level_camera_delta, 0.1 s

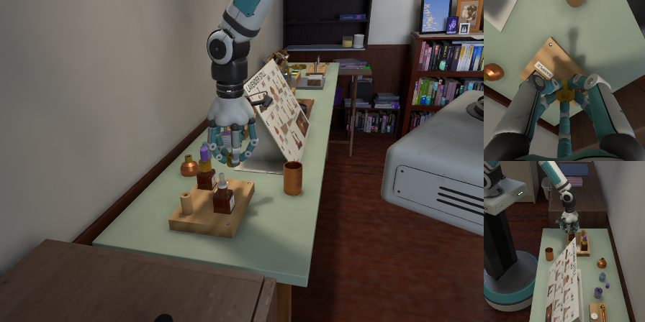R -41 351 749, -3 100 3, -41 1 -91, 27, tips 0 -20 147, 21 -7 146, 13 18 147, -12 18 147, -19 -7 147. Base. Camera 1258, -2 44 90, 100 5 0

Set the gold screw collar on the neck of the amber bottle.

R488486473498473497485t500508495i489504494m491488493r507489494l513505493 B500500500
